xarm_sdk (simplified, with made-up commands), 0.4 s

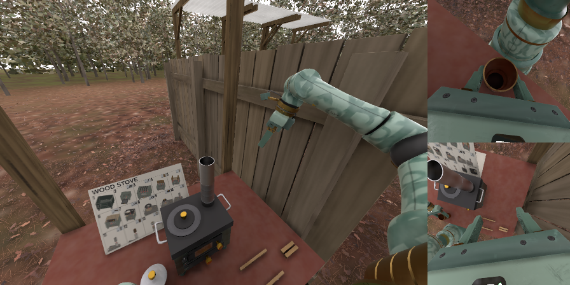R 453 -447 501, 30 16 -94, 48 -88 0, 74. L 221 32 56, -61 -35 -71, -50 87 0, 57. Base. Head -29 29. Camera 124 -44 752, 77 -42 -48, -48 -88 0
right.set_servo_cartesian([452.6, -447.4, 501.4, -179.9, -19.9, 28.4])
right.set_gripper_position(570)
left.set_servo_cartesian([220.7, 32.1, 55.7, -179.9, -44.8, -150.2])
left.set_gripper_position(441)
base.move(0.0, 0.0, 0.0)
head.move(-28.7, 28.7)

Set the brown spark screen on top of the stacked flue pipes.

right.set_servo_cartesian([452.5, -447.3, 501.4, -179.9, -19.9, 28.4])
left.set_servo_cartesian([220.4, 32.0, 99.9, -179.9, -44.9, -150.2])
left.set_gripper_position(361)
head.move(-28.8, 28.9)
